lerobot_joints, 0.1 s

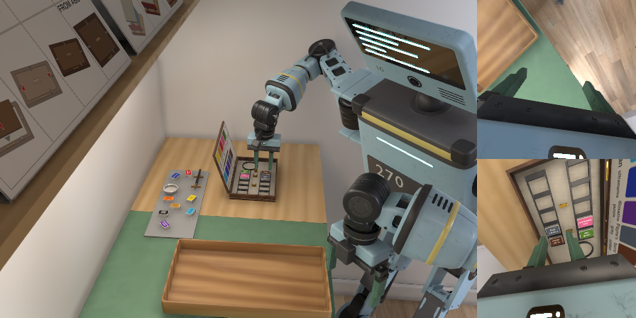R joints 89 121 -96 133 -99 67 -34, 177 -519 66, -1 -1 -100, 74 -67 0, 37. L joints 118 38 -84 103 -81 99 -114, 470 168 244, 0 0 -100, 0 100 0, 110. Torso joints 465. Base. Camera 1054 619 949, -48 -71 -51, -83 56 1
{"right_j1.pos": 88.7, "right_j2.pos": 121.5, "right_j3.pos": -95.8, "right_j4.pos": 133.4, "right_j5.pos": -99.1, "right_j6.pos": 67.0, "right_j7.pos": -34.2, "right_grip.pos": 33, "left_j1.pos": 117.5, "left_j2.pos": 37.8, "left_j3.pos": -84.5, "left_j4.pos": 102.8, "left_j5.pos": -80.9, "left_j6.pos": 98.9, "left_j7.pos": -113.9, "left_grip.pos": 100, "t1.pos": 465.5, "forward.pos": 0.0, "left.pos": 0.0, "turn_left.pos": 0.0}

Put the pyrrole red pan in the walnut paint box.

{"right_j1.pos": 91.1, "right_j2.pos": 121.2, "right_j3.pos": -87.7, "right_j4.pos": 130.7, "right_j5.pos": -91.9, "right_j6.pos": 75.3, "right_j7.pos": -30.7, "right_grip.pos": 33, "left_j1.pos": 117.3, "left_j2.pos": 37.8, "left_j3.pos": -84.6, "left_j4.pos": 102.7, "left_j5.pos": -81.0, "left_j6.pos": 98.8, "left_j7.pos": -114.0, "left_grip.pos": 100, "t1.pos": 466.1, "forward.pos": -0.1, "left.pos": -0.2, "turn_left.pos": 0.0}
